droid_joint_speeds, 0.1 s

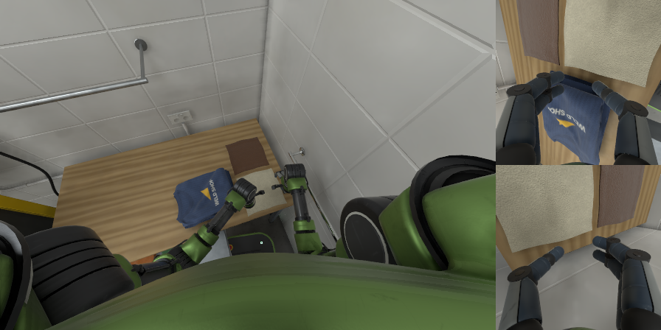R joints 4 -15 110 -2 -102 -16, 421 -234 952, 52 10 -85, 83 16 53, 42, tips 0 -30 145, 12 29 146, -12 29 147. L joints -46 -6 101 8 -95 55, 382 -39 952, 55 1 -84, -82 -16 -54, 42, tips 0 30 145, 12 -29 147, -12 -29 147. Torso joints 819. Base. Head -8 62. Camera 96 -11 1806, 46 -6 -88, -14 -99 0

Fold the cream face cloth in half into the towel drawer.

[-0.03, 0.22, -0.31, -0.06, -0.14, 0.02, 0.66, 0.000, 0.000, 0.000, 0.000, 0.000, 0.000, 0.000, 0.000, 0.000, 0.17, 0.14, -0.26, 0.20, -0.04, -0.15, 0.67, 0.000, 0.000, 0.000, 0.000, 0.000, 0.000, 0.000, 0.000, 0.000, 0.000, 0.000, 0.000, 0.00, 0.00, 0.00]
